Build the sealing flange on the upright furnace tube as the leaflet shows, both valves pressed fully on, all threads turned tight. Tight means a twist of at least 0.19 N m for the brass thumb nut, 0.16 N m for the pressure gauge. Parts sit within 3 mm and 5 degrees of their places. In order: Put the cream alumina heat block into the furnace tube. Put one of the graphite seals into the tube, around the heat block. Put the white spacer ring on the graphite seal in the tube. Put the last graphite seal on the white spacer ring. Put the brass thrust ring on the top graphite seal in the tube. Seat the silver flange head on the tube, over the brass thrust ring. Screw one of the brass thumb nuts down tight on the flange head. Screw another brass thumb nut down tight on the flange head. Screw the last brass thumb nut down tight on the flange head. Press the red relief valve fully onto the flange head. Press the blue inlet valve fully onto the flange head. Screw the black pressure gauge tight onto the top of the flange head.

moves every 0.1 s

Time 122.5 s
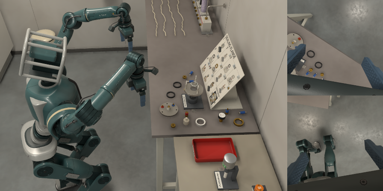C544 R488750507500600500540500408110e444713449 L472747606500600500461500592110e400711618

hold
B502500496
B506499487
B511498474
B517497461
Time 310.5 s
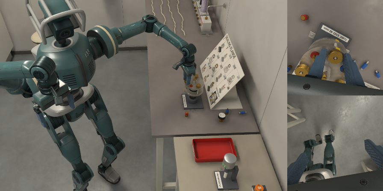C544 R420704436500600500431500427110e349666454 L555796584500600500463500593033e504730637

L500500500499445500500
L500500500499444500500
L500500500500443500500
L500500500500444500500
L500500500500444500500
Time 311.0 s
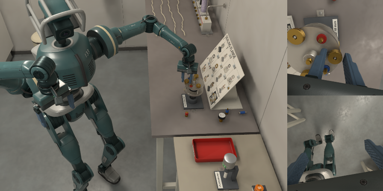C544 R420704436500600500431500427110e349666454 L555796584500600500402500518033e504730637

L500500500500443500500
L500500500500444500500
L500500500500445500500
L499500500500444500500
L500500500500444500500
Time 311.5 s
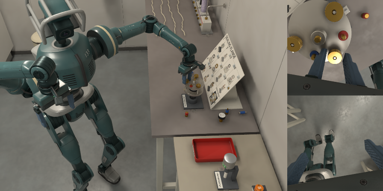C544 R420704436500600500431500427110e349666454 L555796584500600501433500426033e504730637

L500500500499444500500
L500500500499444500500
L500500500500444500500
L500500500500457500500
L500500500500477500500
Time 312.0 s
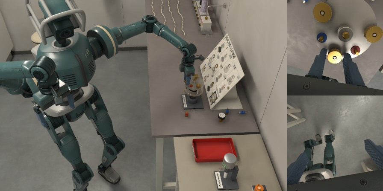C544 R420704436500600500431500427110e349666454 L555796584500600500522500402033e504730637

hold
hold
L500500500500500500467
hold
hold
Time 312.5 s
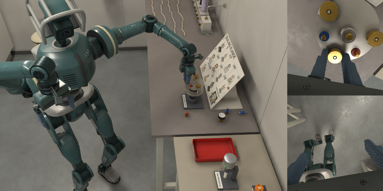C544 R420704436500600500431500427110e349666454 L555796584499600500528500404025e504730637

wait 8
L500501499
hold
hold
L500501499500523500500
L500501499500547500500
L500501499500557500500
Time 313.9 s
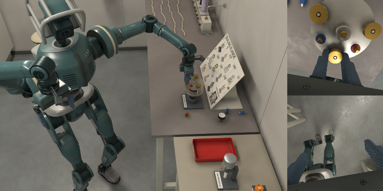C544 R420704436500600500431500427110e349666454 L555796584499600500497500400024e504730637

L500501499500559500500
L500501499500559499500
L500501499500558499500
L500501499501559500500
L500501499501559500500
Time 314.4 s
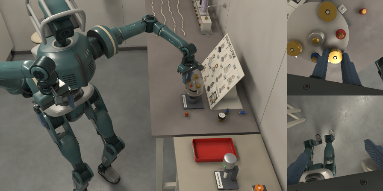C544 R420704436500600500431500427110e349666454 L555796584500600500412500452024e504730637

L500501499500559500500
L500501499500558500500
L500501499500556500500
L500500498500551500500
L500500499500539500500
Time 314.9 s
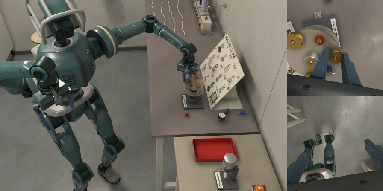C544 R420704436500600500431500427110e349666454 L555796584500600501412500547024e504730637

L500500499500525500500
L500500499500514500500
hold
hold
L500500500499501500510
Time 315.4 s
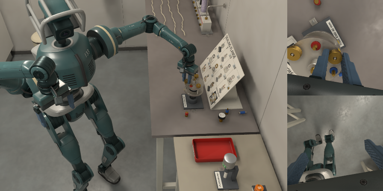C544 R420704436500600500431500427110e349666454 L555796584500600501425500566025e504730637

L501500500499501500508
hold
hold
L500500500
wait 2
L500489500
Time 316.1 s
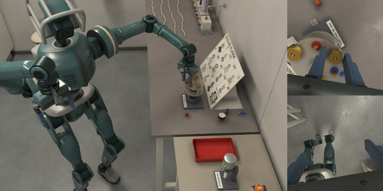C544 R420704436500600500431500427110e349666454 L555796584500600500426500567033e504730637

L499478499
L500475494
L500483487500502500503
L501493475500504500500
L501501466501506500500e514531475
